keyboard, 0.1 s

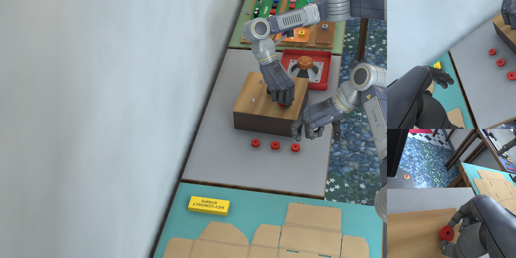R 157 1189 1394, 0 100 0, 51 0 -86, 14, tips 15 26 124, 15 67 126, 6 43 74, -10 41 66, -21 39 60. L 219 1097 1136, 0 100 0, 99 0 -17, 84, tips 15 3 125, 24 -96 125, 7 -96 125, -10 -40 66, -21 -39 59. Base. Camera 1288, -7 67 74, 100 10 0

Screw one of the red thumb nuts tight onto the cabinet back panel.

R> f1 e9 x14 thumb 0 2 -1 index 1 -2 -1 middle 0 0 -2 ring 0 0 -2 little 0 0 -1
